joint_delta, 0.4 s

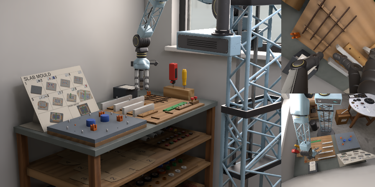R joints 11 70 2 76 -3 34 -147, 830 -120 968, 0 1 -100, -77 64 0, 29, tips 0 -27 176, 30 125 157, 0 25 178, -30 123 159. Torso joints 832. Base. Camera -1216 1608 1543, 75 -63 -23, -64 -76 -1

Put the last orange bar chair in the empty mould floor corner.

R557569516331478598400499t500500500i500499500m500500500r500502498 B500500500
